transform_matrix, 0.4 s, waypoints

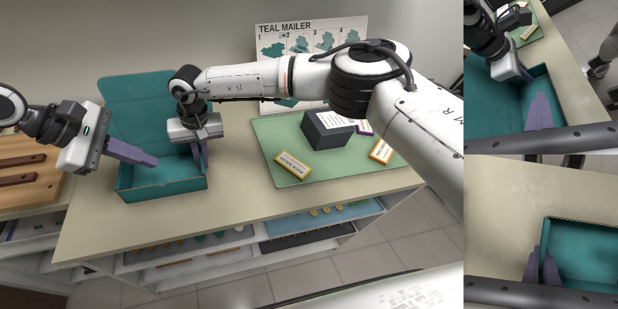R 524 -7 862, 0 -1 -100, 0 100 -1, 8. L 478 111 960, 10 -59 -80, -96 15 -23, 0. Base. Head -12 50. Camera 146 -16 1345, 63 -13 -77, -21 -98 0
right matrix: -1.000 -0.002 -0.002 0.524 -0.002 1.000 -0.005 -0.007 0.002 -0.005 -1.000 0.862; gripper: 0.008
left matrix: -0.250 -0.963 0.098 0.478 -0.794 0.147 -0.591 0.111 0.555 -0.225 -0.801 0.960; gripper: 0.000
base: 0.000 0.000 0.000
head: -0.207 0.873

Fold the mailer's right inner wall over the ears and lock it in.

right matrix: -1.000 -0.002 -0.001 0.524 -0.002 1.000 -0.003 -0.007 0.001 -0.003 -1.000 0.863; gripper: 0.006
left matrix: 0.197 -0.927 0.319 0.475 -0.650 -0.367 -0.666 0.075 0.734 -0.076 -0.675 0.962
head: -0.205 0.872
